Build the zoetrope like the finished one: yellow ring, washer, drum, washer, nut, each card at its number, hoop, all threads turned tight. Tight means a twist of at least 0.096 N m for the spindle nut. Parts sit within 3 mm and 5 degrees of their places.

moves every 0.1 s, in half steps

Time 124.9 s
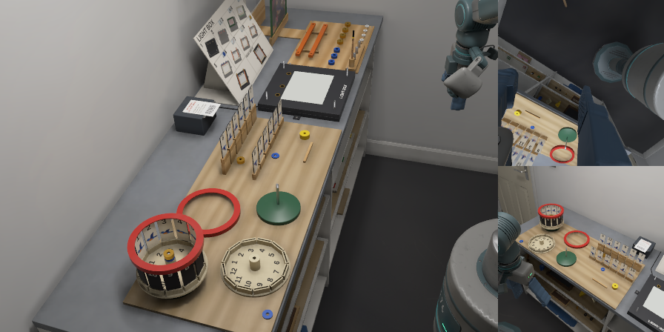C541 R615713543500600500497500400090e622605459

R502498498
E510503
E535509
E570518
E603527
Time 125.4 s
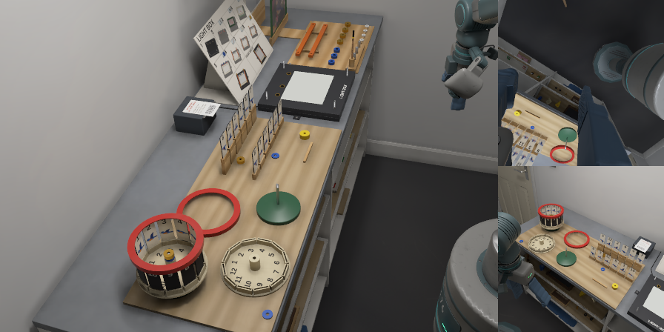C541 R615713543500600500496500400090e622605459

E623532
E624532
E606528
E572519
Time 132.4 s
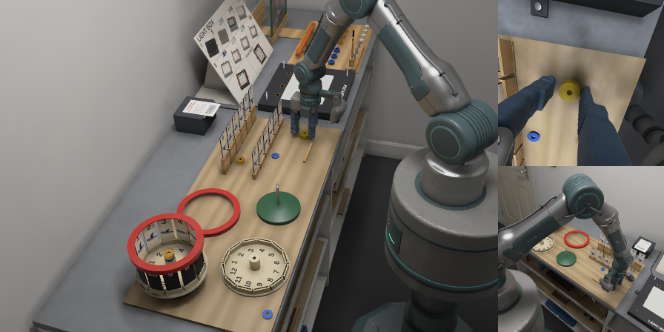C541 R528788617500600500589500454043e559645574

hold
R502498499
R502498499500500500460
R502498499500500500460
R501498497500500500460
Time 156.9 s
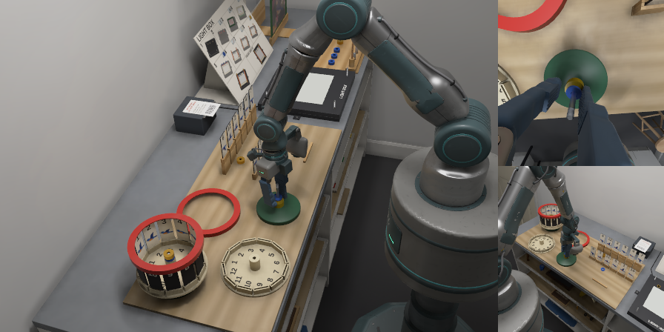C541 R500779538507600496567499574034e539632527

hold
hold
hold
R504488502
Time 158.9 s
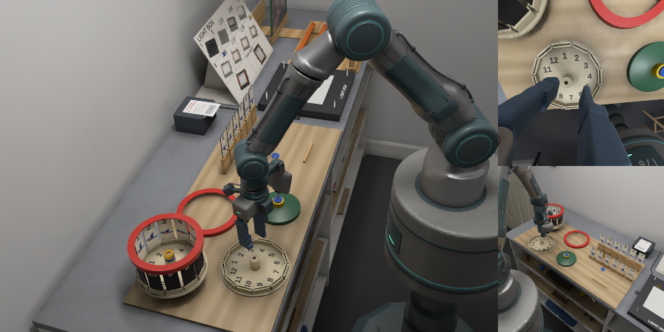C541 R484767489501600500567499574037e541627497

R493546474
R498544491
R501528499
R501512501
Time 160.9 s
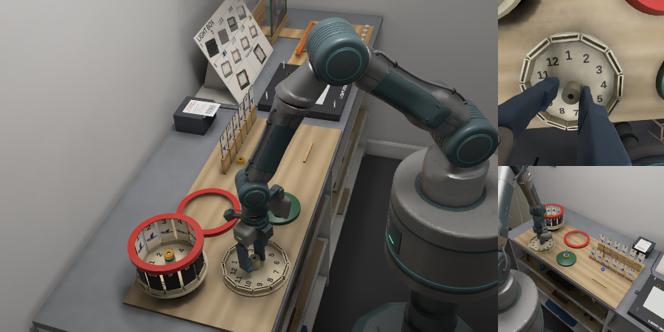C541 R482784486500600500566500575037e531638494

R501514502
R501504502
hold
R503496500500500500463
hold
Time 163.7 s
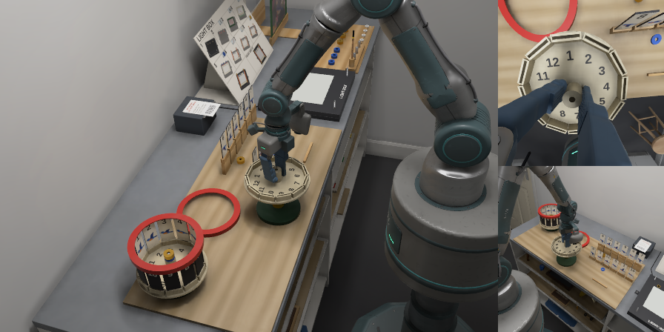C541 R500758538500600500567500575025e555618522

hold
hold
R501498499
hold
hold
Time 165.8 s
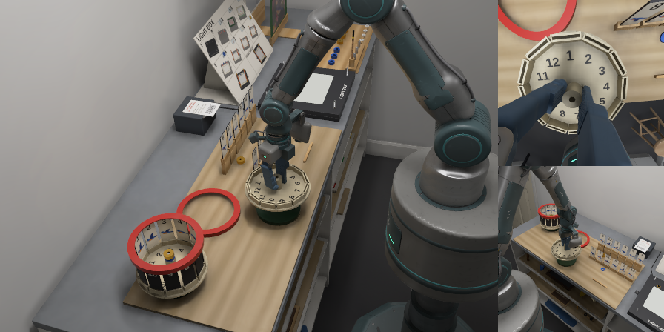C541 R500764538500600500567500574025e550621523

R501496499
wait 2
R501510499
R501526499
R501540499
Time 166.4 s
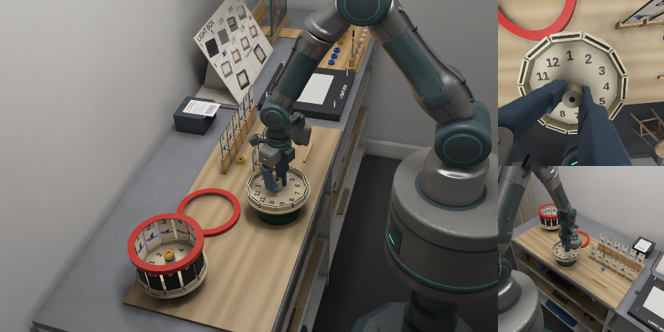C541 R500768538500600500567500574025e548623524

R501544499
R504536499
R504526499500500500513
hold
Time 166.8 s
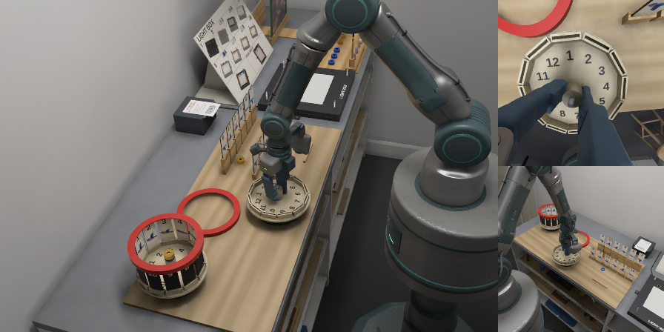C541 R500775538500600500567500574031e543627525

R501502499
hold
hold
hold
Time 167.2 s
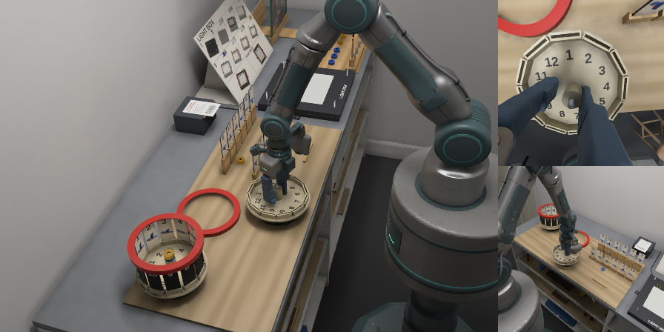C541 R500775538500600500567500574038e543628525

R503486500
R505472503
R505454503
R504448502500502500493
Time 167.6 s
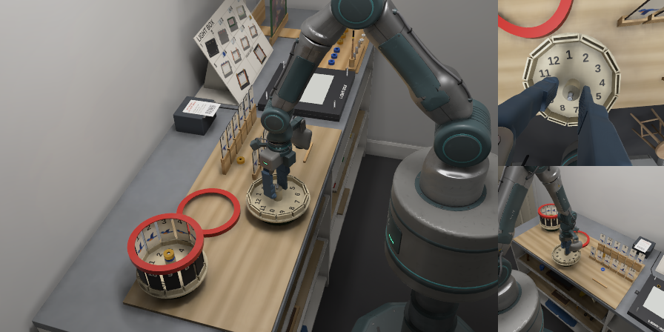C541 R500769539500600500567500574038e546625525

R501448507500514500500
R500456518500532500500
R501472535500558497500
R499484551500582494500
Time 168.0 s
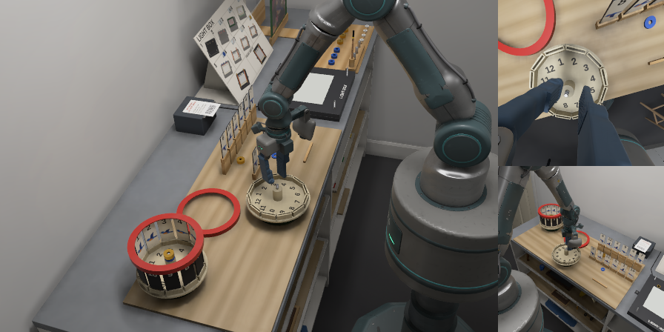C541 R500762544501600500585499553031e552621525

R501494563499600494500
R501494568498608495500
R502492570499612496500
R499492568498614496500
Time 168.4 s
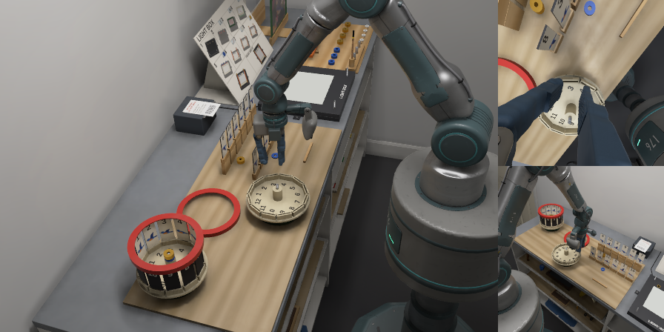C541 R500761558504600497598496480031e551623533

R499494566498614496500
R498494568495612497500
R498494567495612498500
R497492568496612501500
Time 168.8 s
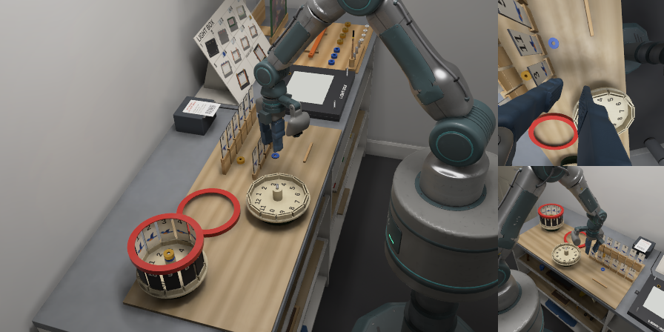C541 R499761571501600491555492417031e552626541

R497492567497612500500
R499494567497612501500
R498508564497606503500
R499524560498598504500
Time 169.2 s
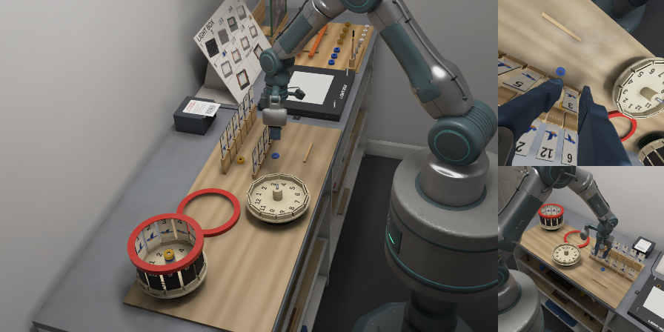C541 R498761585492599490483489402031e554628549

R499556548498578504500
R499578535499558502500
R501586519501534502500
R501572506501516502500
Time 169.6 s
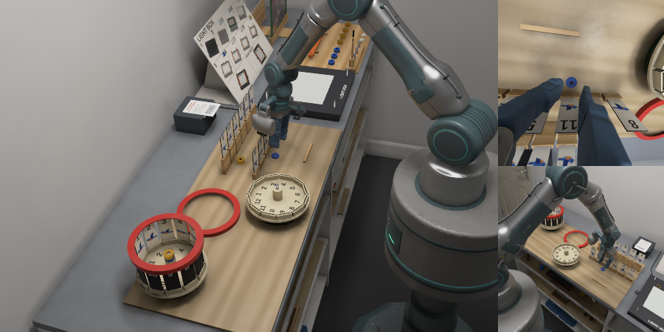C541 R498776592488599493449488415031e550637557

R502548499
R503528498
R502512499
hold
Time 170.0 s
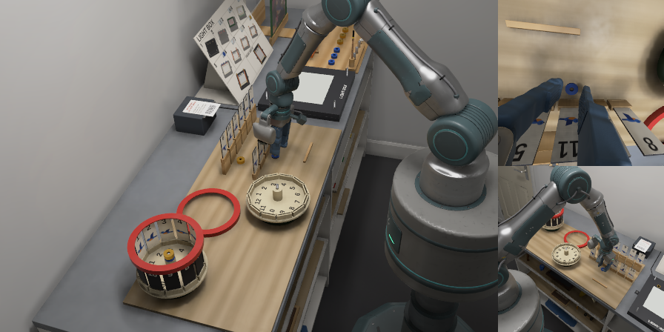C541 R498782592488599493448488415031e547642560

hold
hold
R503498498
hold
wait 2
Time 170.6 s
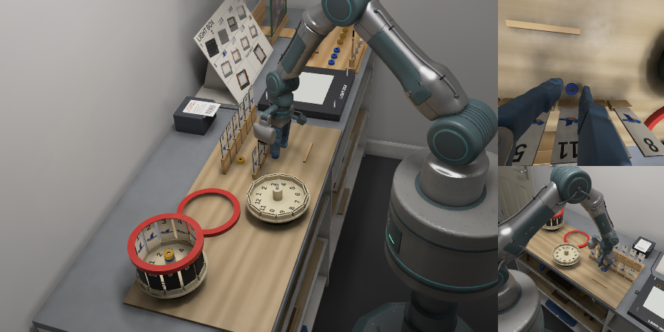C541 R498783592488599493449488415031e547642560

R498510497
R498522497
R500530496
R504524500
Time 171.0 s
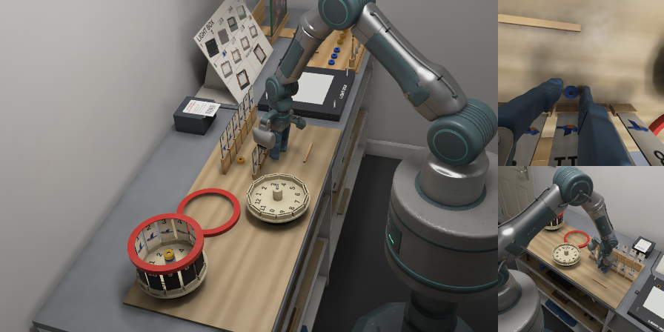C541 R497787592488599493449488415031e546645561

R515514517
R525504536
R535498553
R538496559
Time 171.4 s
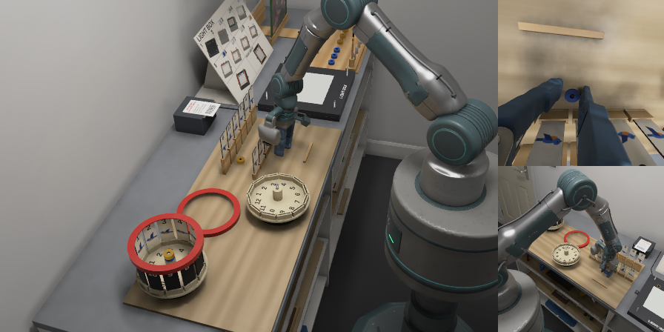C541 R502789600488599493449487415031e548647565

R542496561
R542498561
R541498562
R539498560
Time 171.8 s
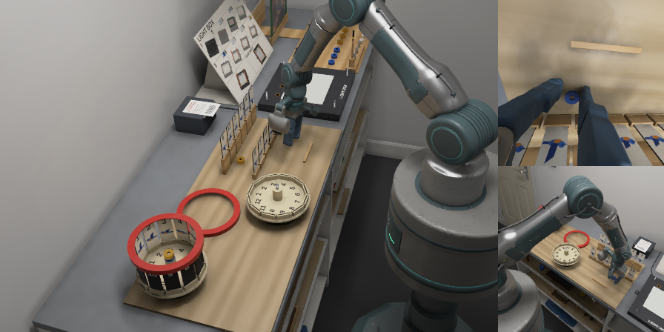C541 R510789613487599493449487415031e553649572

R538498559
R537496552
R530496540502496499500
R520498525502490499500
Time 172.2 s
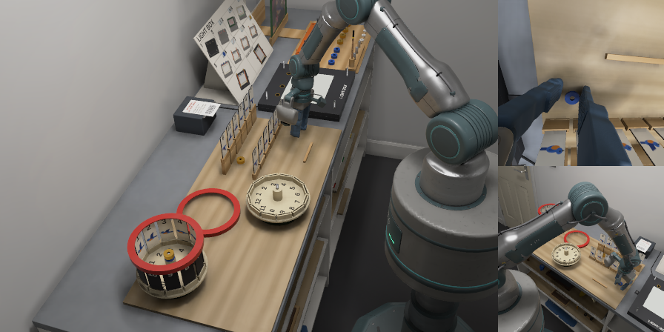C541 R516789623488599493450488414031e558651578

R514498515502486499500
R512498514500486500500
R511496517500490500500
R511496517
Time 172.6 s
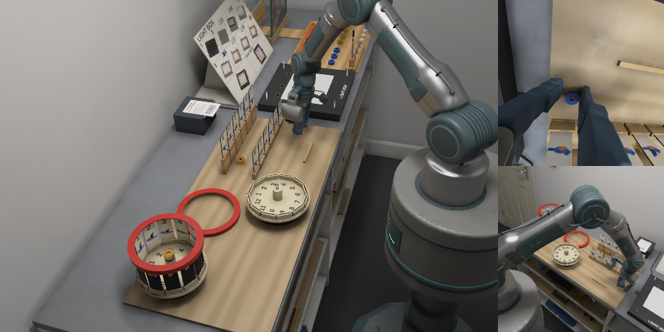C541 R518789626489599492457488410031e559652580

R507496510
hold
R502498499
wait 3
R503496512
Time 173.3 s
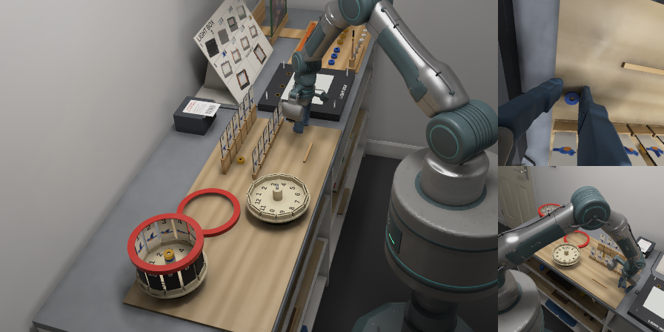C541 R519789627489599492457488410031e560653580

R506496526
R507498528496500502500
R508498521492500502500
R508498512489500501500
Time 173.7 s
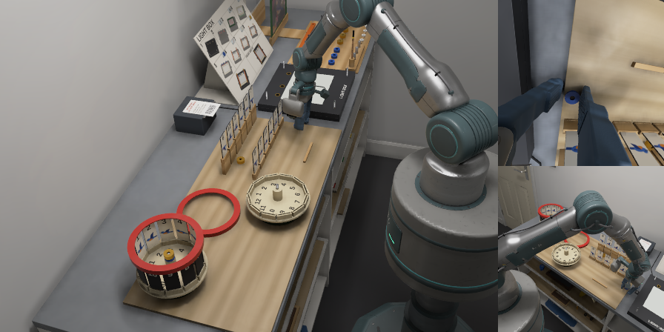C541 R520789632488599489457485411031e561656583

R506498508489498501500
R504500503485498505500
R503500501482500509500
R504500498484500508500
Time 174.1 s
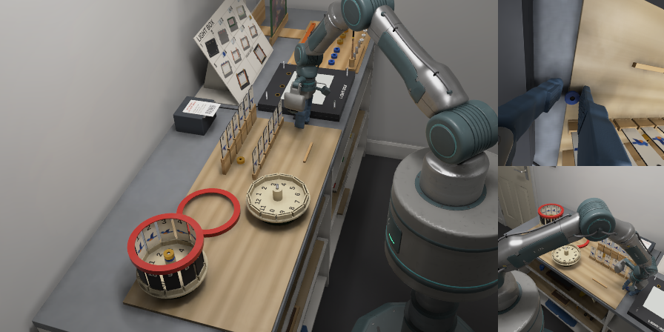C541 R520789633486597479459475412031e563661587

R501500497489500505500
R501500497495500503495
hold
hold
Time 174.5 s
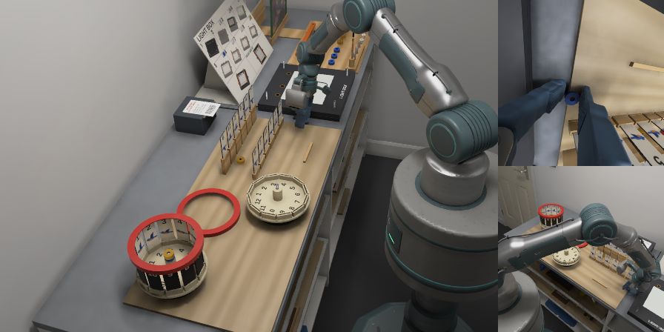C541 R520789634483595473460469414026e564664589

hold
R501500497500500500492
hold
hold
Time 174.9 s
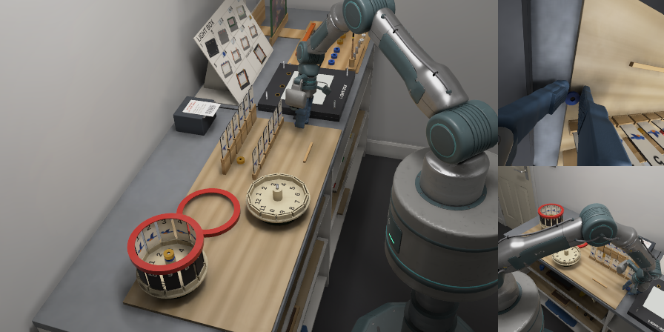C541 R520789634483595473460469414022e564664589

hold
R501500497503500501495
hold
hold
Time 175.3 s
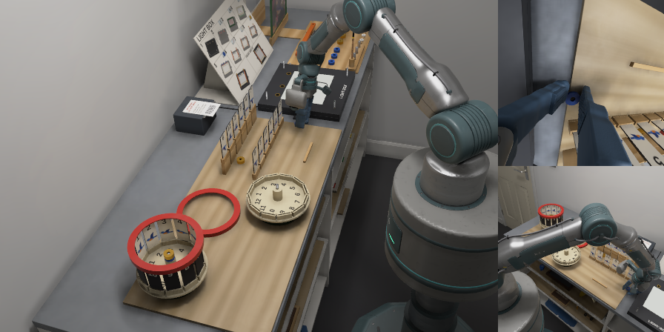C541 R520789634483595474460469414021e564663589

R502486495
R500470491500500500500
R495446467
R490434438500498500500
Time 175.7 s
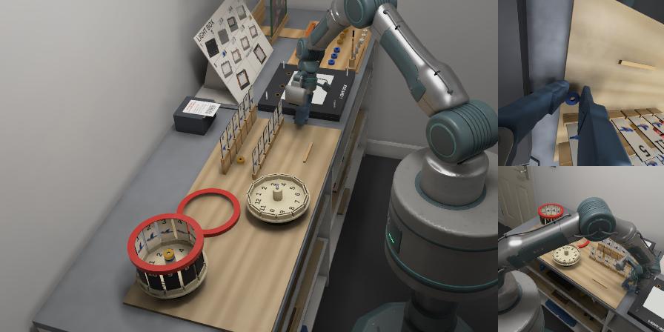C541 R519782630483595474460469414022e564659586

R482436402500494500500
R475448379500492500500
R472458365497492499500
R474460363497494499500
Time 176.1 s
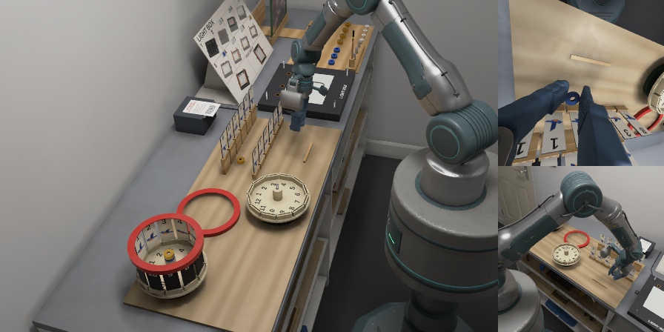C541 R514773606485595473464470412022e562642573

R475462363498494501500
R475462363498494501500
R474462364498492501500
R471462363496492501500
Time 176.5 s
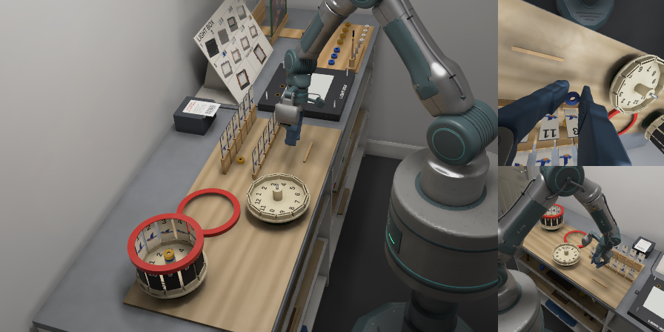C541 R509766579486595473468470410021e559630557

R471462363496492501500
R471462364498494501500
R474462365498494501500
R474464369498494501500
